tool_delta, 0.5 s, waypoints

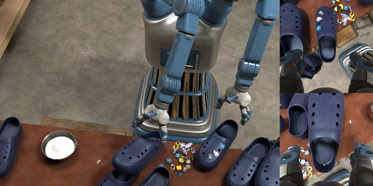R 33 1462 1054, -35 83 -45, -77 2 63, 115, tips 0 -71 116, 15 70 117, -15 69 117. L 375 1437 1134, -19 94 -28, -78 3 63, 103, tips 0 64 116, 15 -62 118, -16 -62 118. Camera 1613, 0 76 65, 100 1 0

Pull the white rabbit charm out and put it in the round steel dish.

R496494554500499500500t500500500i500499500m500499500 L500500500500500500501t500500500i500499500m500500500
